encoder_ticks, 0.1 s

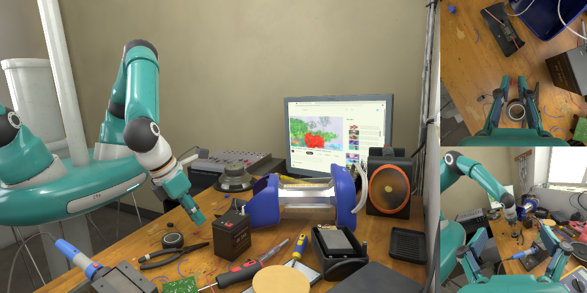R joints 51 26 106 58 92 37, 420 -331 1024, 42 90 -7, 90 -43 -6, 96. L joints -31 68 78 129 -59 128, 542 -10 796, 19 37 -91, 88 -47 0, 17. Torso joints 519. Camera 954 -471 1101, -56 80 -23, 83 56 -9
2628,2345,3254,2707,3089,2471,96,1692,2825,2941,3521,1375,3510,17,519

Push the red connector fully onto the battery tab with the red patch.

2628,2345,3254,2707,3090,2471,96,1694,2836,2931,3533,1367,3536,17,519
